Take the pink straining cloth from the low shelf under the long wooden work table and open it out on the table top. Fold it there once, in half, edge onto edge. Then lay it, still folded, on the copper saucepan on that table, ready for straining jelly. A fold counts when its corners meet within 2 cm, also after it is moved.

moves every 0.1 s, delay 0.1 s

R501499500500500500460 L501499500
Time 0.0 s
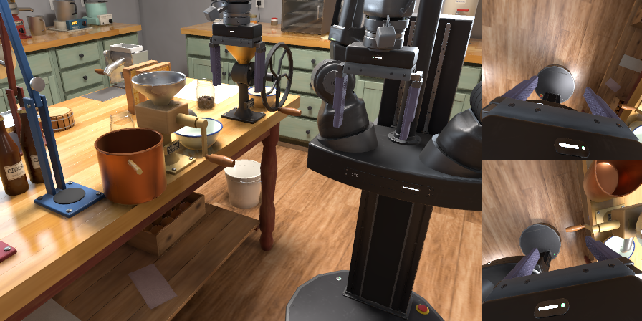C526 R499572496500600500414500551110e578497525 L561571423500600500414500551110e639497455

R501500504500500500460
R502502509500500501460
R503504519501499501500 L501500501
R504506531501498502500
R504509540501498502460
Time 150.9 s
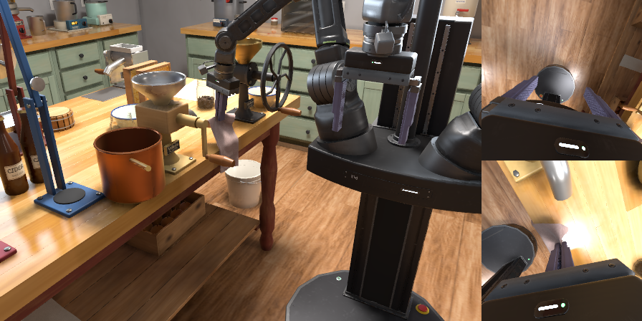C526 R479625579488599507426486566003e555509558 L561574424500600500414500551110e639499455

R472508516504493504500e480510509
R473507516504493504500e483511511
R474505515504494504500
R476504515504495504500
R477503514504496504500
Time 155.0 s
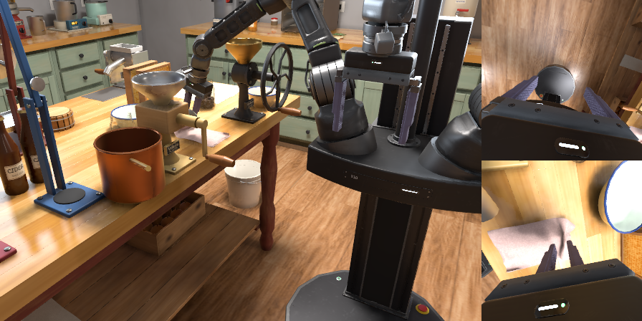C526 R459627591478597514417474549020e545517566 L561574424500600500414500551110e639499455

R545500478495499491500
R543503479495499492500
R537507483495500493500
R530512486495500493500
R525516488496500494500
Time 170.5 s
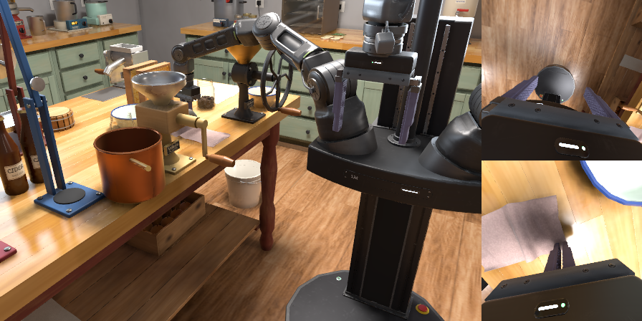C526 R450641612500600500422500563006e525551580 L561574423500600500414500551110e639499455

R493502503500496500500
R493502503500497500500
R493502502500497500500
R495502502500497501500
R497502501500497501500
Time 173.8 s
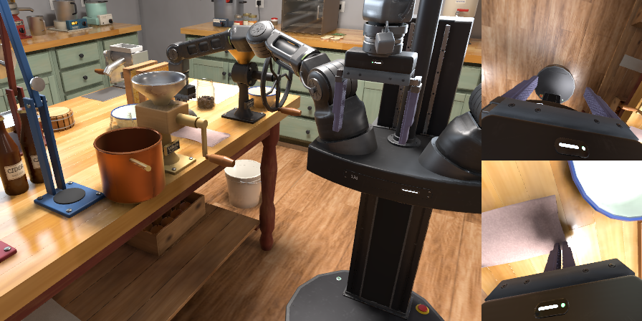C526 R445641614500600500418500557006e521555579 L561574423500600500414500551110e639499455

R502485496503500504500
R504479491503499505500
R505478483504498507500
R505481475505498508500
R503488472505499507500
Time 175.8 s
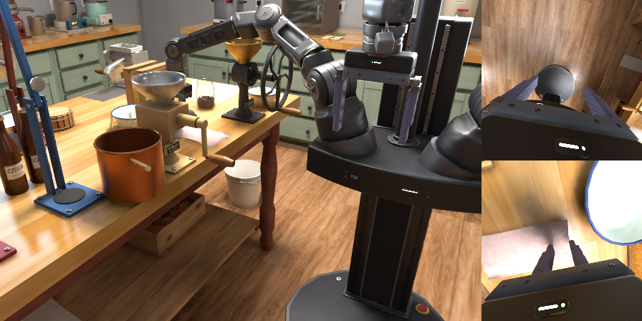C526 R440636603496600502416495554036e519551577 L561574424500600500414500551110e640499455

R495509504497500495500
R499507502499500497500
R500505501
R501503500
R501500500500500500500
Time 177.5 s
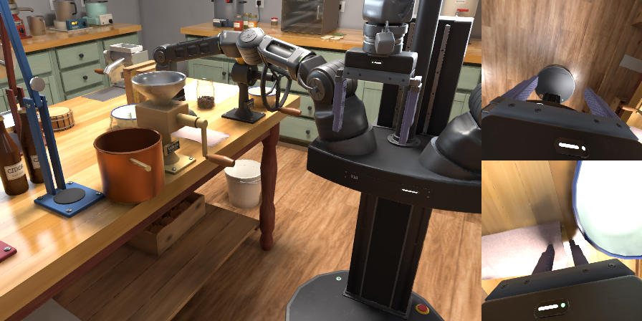C526 R437642605503600498416504554036e512560574 L561574423500600500414500551110e640499455

hold
R501501499
hold
hold
hold
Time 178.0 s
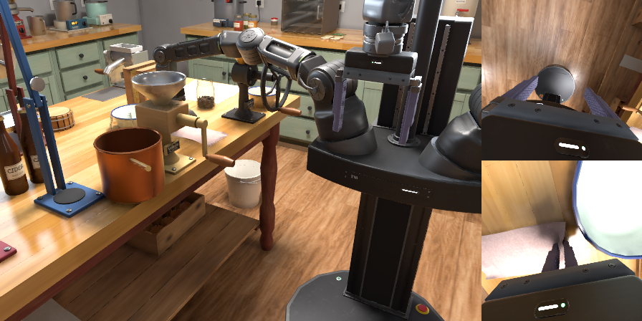C526 R438642605503600498416504554007e512560574 L561574423500600500414500551110e640499455

hold
hold
hold
R501497499501500501500
R502492499502500503500
R504486498503500505500
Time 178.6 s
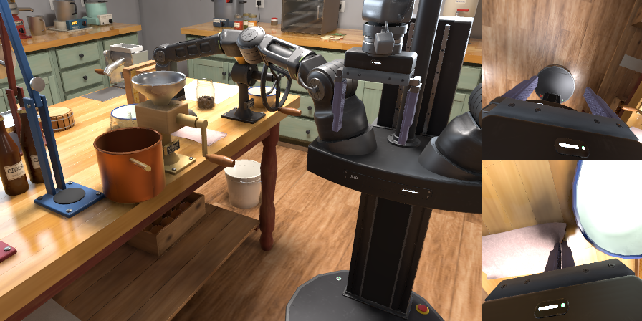C526 R438640605500600500416500554004e515557575 L561574424500600500414500551110e640499455

R506481496503500506500
R507477495503499506500
R508476494504499507500
R508480494503499506500
R506486496502499504500
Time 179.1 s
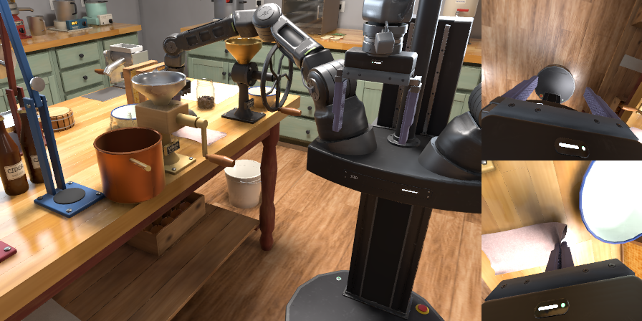C526 R441629602489599507416487552003e527540577 L561574423500600500414500551110e640499455

R503493498
hold
hold
hold
R503495498
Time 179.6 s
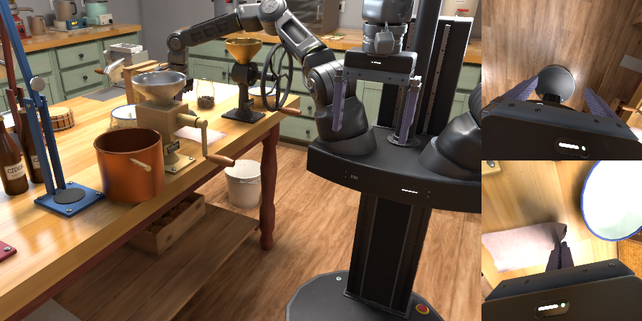C526 R441628602488599507416486552003e529538576 L561574424500600500414500551110e640499455

R507490497501500501500
R512483494501500502500
R516476492501499502500
R521467489501499502500
R526462487501499503500
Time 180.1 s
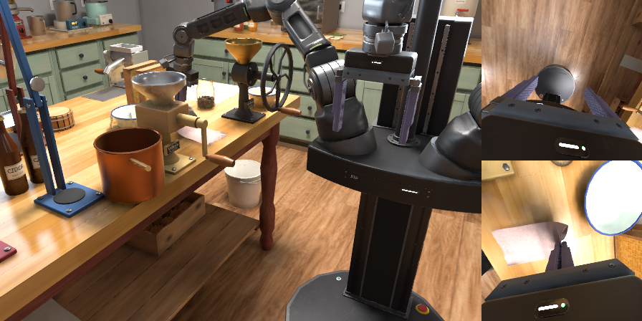C526 R450615598484598510416481551003e538526572 L561574424500600500414500551110e640499455

R530460484501499503500
R532462481501499502500
R533465479501498501500
R534467478500498502500
R536467477500498502500
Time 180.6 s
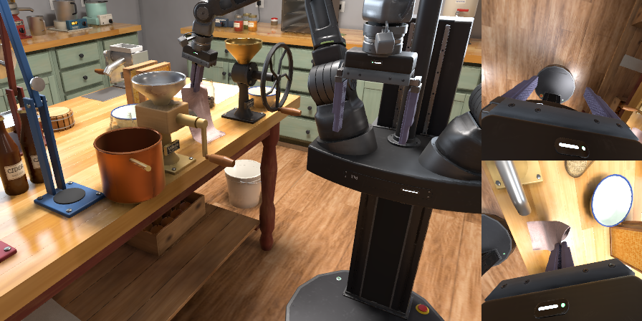C526 R465598588480597512416476548003e558509560 L561574423500600500414500551110e639499455

R537467476500498502500
R536469474500498502500e550504500
R535471472500498502500e547508499
R533472469501496502500
R532474465500494502500
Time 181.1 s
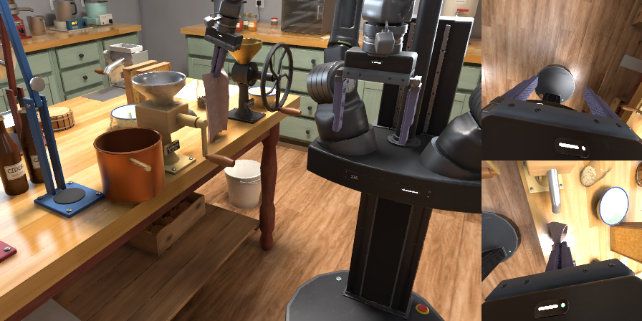C526 R484582573474596513415471544003e585511557 L561574424500600500414500551110e639499455

R530476462500492503500e539511491
R527478459500491504500e537511489
R524480456500490504500e531516498
R522482454499489503500e524520507
R517484452499489503500e514520514
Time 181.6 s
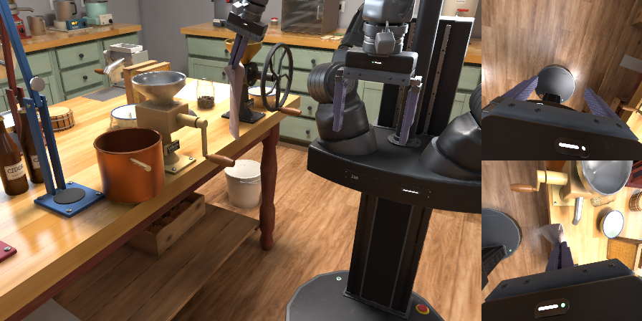C526 R499571548466594508410465527003e604519554 L561574423500600500414500551110e639499455

R513486450499489503500e506515515
R508487448498489503500e501503505
R503489446497488502500e497493495
R498491445497488501500e491488492
R494493445497488502500e483487497
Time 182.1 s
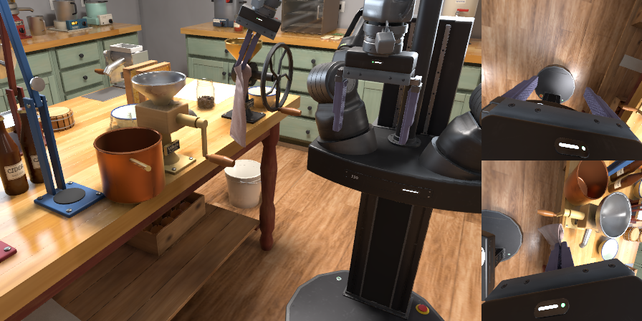C526 R501566522462592500408462510003e603519555 L561574423500600500414500551110e639499455

R488493446497487502500e476486501
R484494448497486502500e469483500
R479496452498487500500
R474497458500489499500
R468499464502489499500
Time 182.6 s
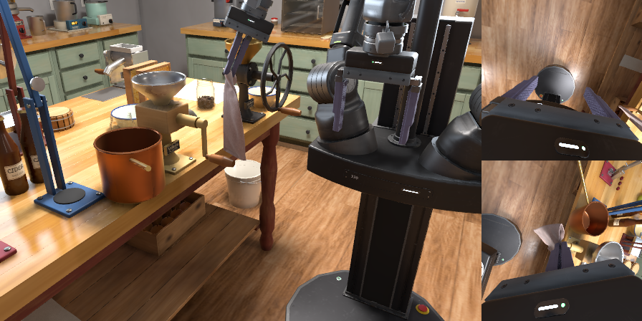C526 R489565494464593490408463488003e584508552 L561574423500600500414500551110e639499455

R463500472503489500500
R461501483503491500500
R462501494502492499500
R464501503502493499500
R466502510502494500500
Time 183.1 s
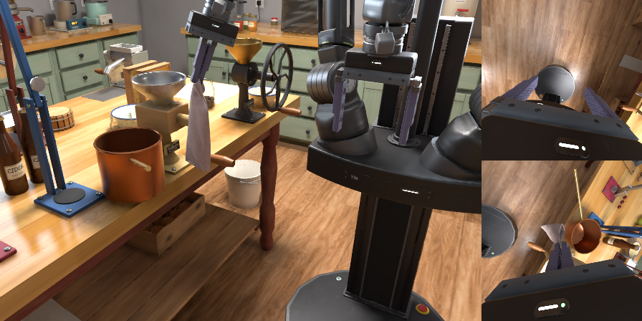C526 R469567489469594490410467471003e562501543 L561574423500600500414500551110e639499455

R469502513502495500500
R474502513502496500500
R482501510502497500500
R489500506
R495499503
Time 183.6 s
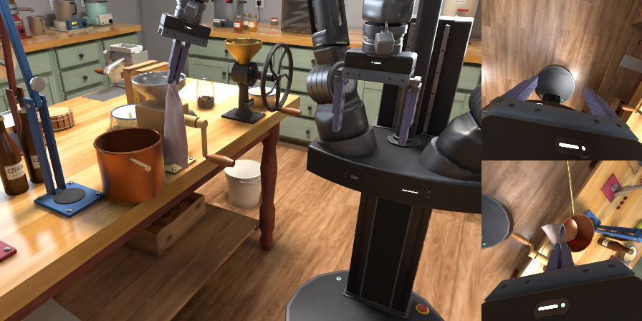C526 R457568495470595491411469465003e553501540 L561574423500600500414500551110e639499455

hold
hold
hold
hold
hold
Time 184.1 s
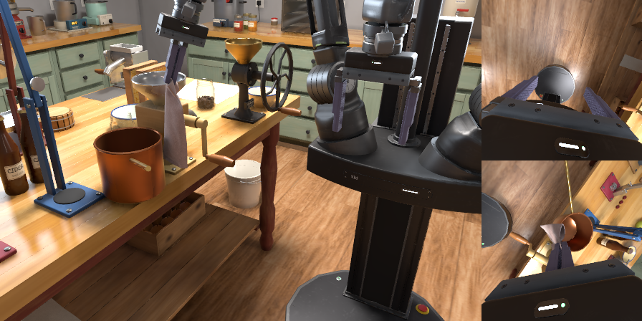C526 R457568495470595491412469465003e553501539 L561574423500600500414500551110e639499455

hold
hold
hold
hold
hold
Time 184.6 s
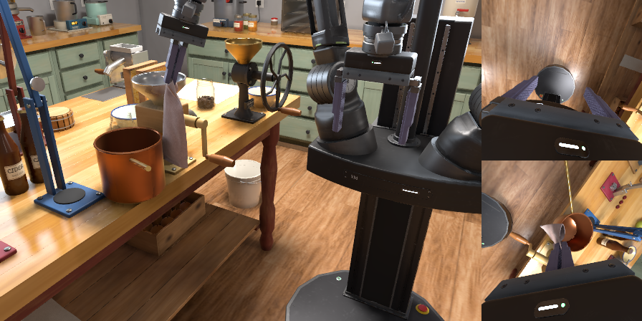C526 R457568495470595491412469465003e553501539 L561574423500600500414500551110e639499455

hold
hold
hold
hold
hold
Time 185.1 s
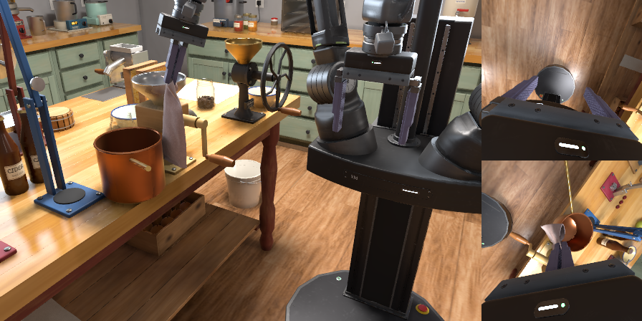C526 R457568495470595491412469465003e553501539 L561574423500600500414500551110e639499455

hold
hold
hold
hold
hold
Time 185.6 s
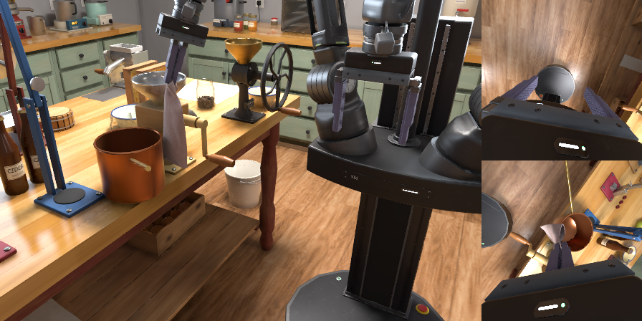C526 R457568495470595491412469465003e553501539 L561574423500600500414500551110e639499455

hold
hold
hold
hold
hold
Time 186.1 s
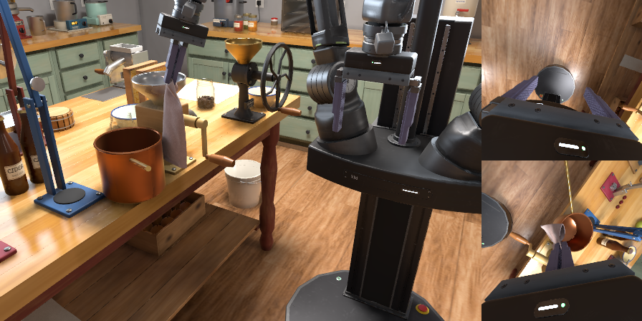C526 R457568495470595491412469465003e553501539 L561574423500600500414500551110e639499455

hold
R498499499500499500500
R494499497501498500500
R487500493501498500500
R481501491500498501500
R478502490500497502500
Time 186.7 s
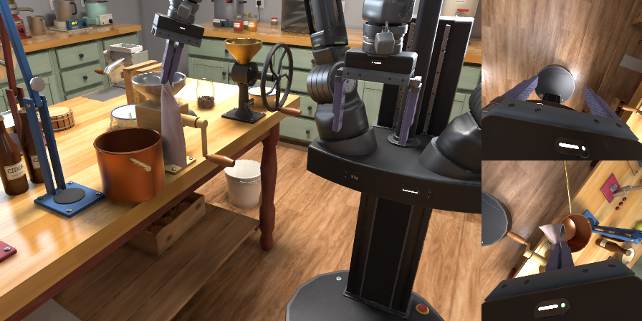C526 R453568493471595491412469463003e547501536 L561574423500600500414500551110e639499455

R477503489501496502500
R478505489501496501500
R478507490501497501500
R479509490501496502500
R480511490501496502500
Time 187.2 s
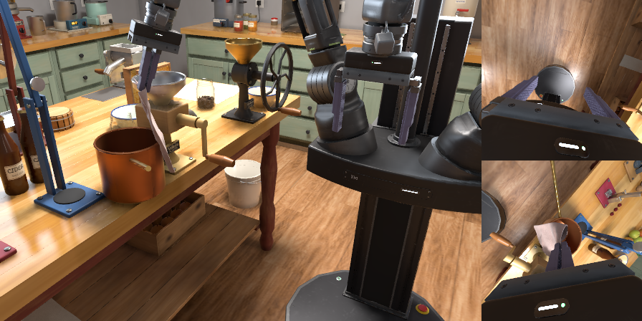C526 R438572486469595491416469456003e536503529 L561574423500600500414500551110e639499455

R482513490501496502500
R482514491501495502500
R483514491501496502500
R485514492501496501500
R487513492501496501500
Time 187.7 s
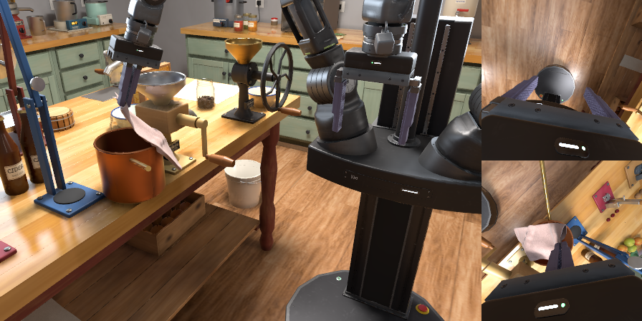C526 R429580481468594490420468449003e526507522 L561574423500600500414500551110e639499455

R487513493501497501500
R488514493501497500500
R488515493501496500500
R489514494501497500500
R491513495501497500500
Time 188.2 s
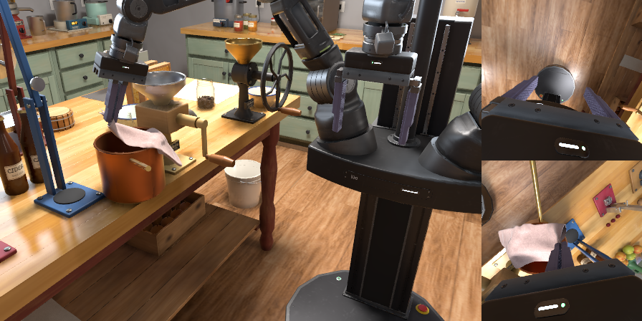C526 R420589477469595490424470443003e518512517 L561574423500600500414500551110e640499455

R492511495501497500500
R493510496501498500500
R495509497501498500500
R496506498
R499502499500499500500
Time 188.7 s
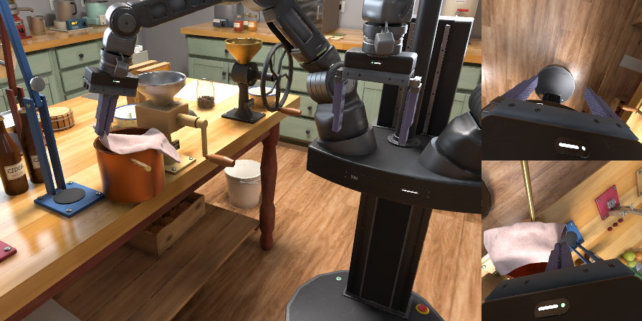C526 R416595475470595491426471439003e513516513 L561574423500600500414500551110e640499455

hold
hold
R501499500
hold
hold
hold
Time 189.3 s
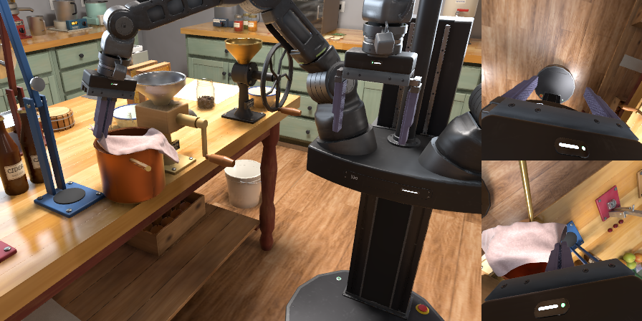C526 R416596475471595491426471439003e513516513 L561574423500600500414500551110e640499455

hold
R502499500
R502499499500498500500
R502499499501496500500
R503499498502495500500
R504500497502493500500
R504501497502491500500
R504501497502490500500
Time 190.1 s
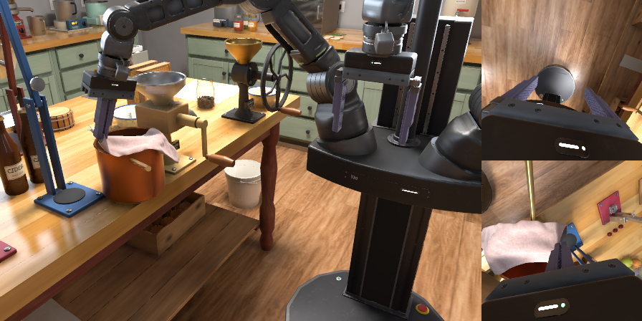C526 R416596474472595490433473431003e513517513 L561574423500600500414500551110e640499455

R503502496502490500500
R502504495502492500500
R502505495502493501500
R502505495501494501500
R502505496501495501500
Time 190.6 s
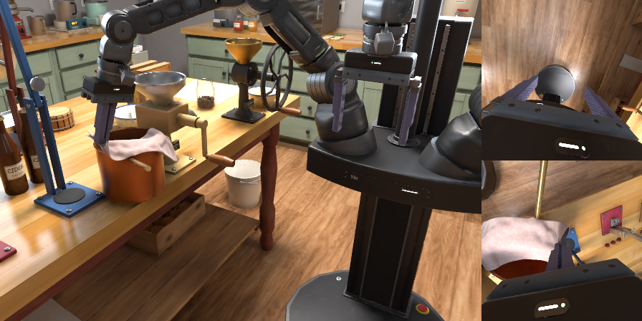C526 R417599471473596489446476420003e512518512 L561574423500600500414500551110e640499455

R501504497501496501500
R501502498
R501500499500499500500
hold
hold
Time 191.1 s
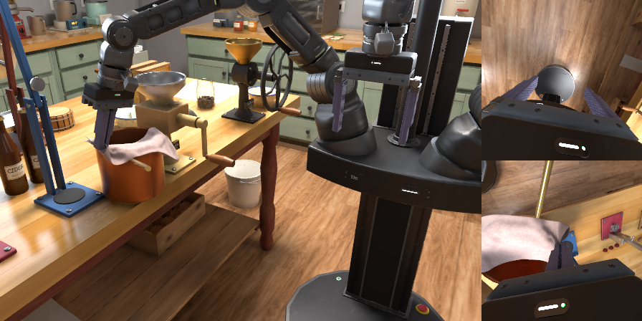C526 R417601469473596489449476417003e511518512 L561574423500600500414500551110e640499455

hold
hold
R502499501
hold
R502498501
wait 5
R501499500500499499500
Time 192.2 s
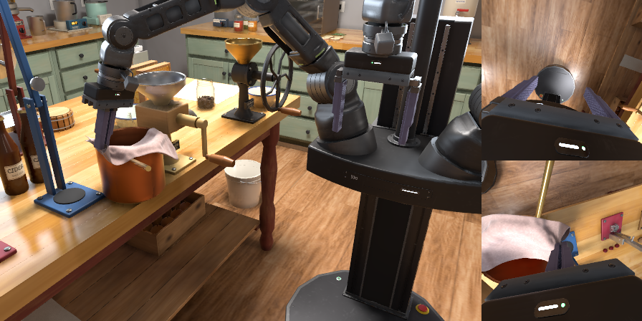C526 R417600470473596489449476417003e511518512 L561574423500600500414500551110e640499455

R501500500500499498500
R502500500500499498500
R502500499499498498500
R502500499499497497500
R502501499499497496500
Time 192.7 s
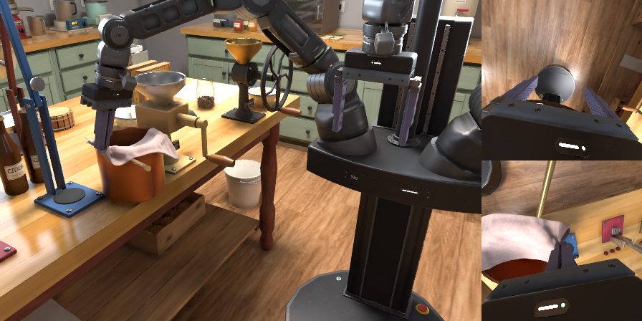C526 R417601469478597488451478416003e509520511 L561574423500600500414500551110e640499455

R502501499499498496500
R502501499499498496500
R502501499499498497500
R502501499499498497500
R502502499
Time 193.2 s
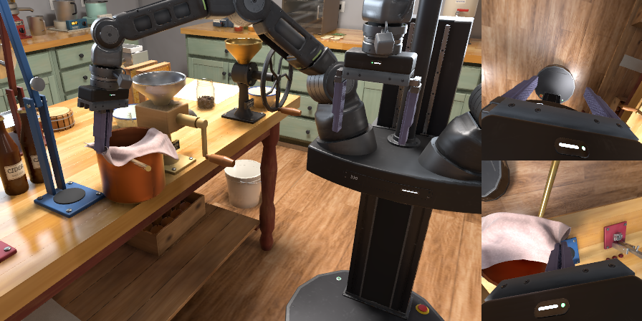C526 R418602468485598485453480414003e506524511 L561574423500600500414500551110e640499455

R502502499500499498500
hold
hold
hold
R501499500500500500510
R501499499500500500509
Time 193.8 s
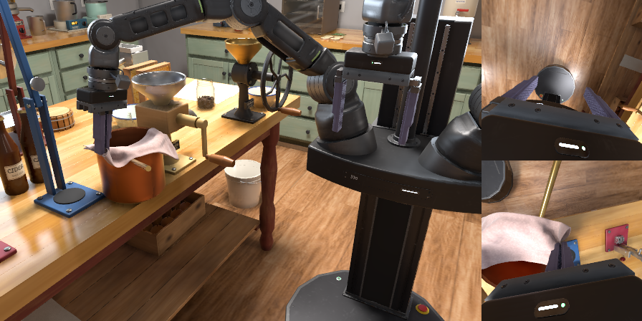C526 R418603468487598485453481414003e504526510 L561574423500600500414500551110e640499455

R500498498
R500498497500500500515
hold
R501498499
R501498500
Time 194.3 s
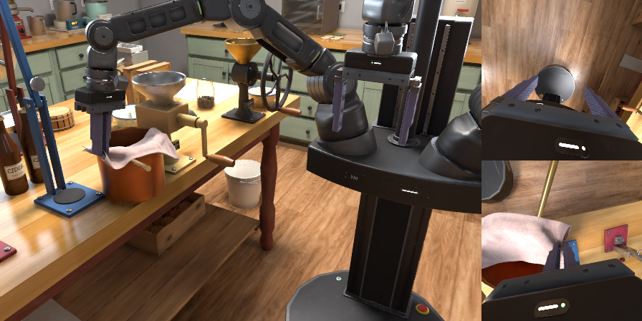C526 R417603467488598485453481414018e504527509 L561574423500600500414500551110e640499455

hold
hold
R501499501500500500505
R501498500
R501498498500500500506
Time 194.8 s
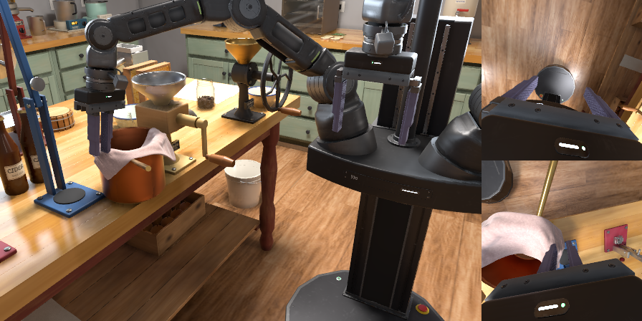C526 R417603467488598485453481414023e504527509 L561574423500600500414500551110e640499455

R500499497
R500499498
R500498498
R500498498
hold
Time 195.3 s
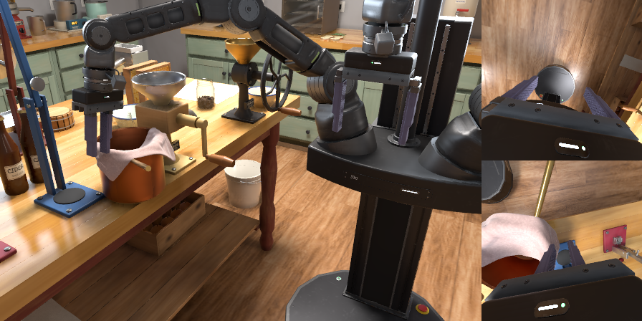C526 R416603465488598485453481414029e503528508 L561574423500600500414500551110e640499455

hold
hold
hold
hold
hold
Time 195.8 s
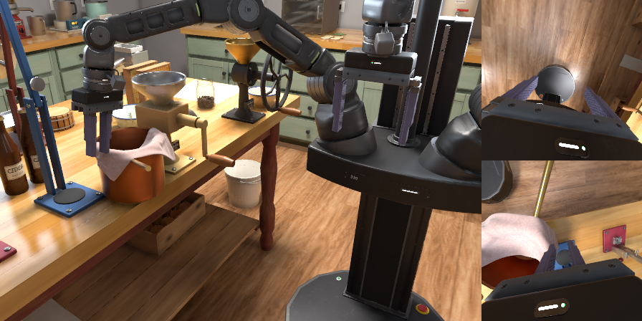C526 R416603465488598485453481414029e503528508 L561574423500600500414500551110e640499455

hold
hold
R501495500
R501491499
R502488499500501501500
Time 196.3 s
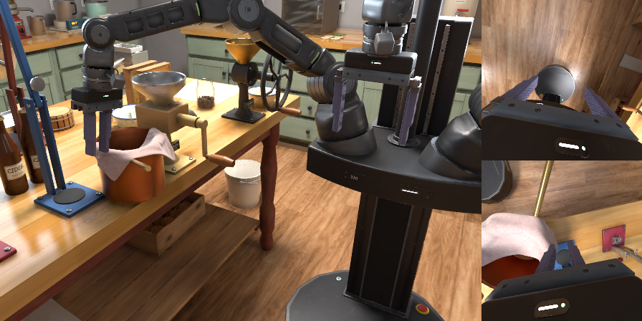C526 R416601465488598485453481414029e503528508 L561574423500600500414500551110e640499455

R502487501499503501500
R504484504499506502500
R506481506499509503500
R510478509499513504500
R513478513499515504500
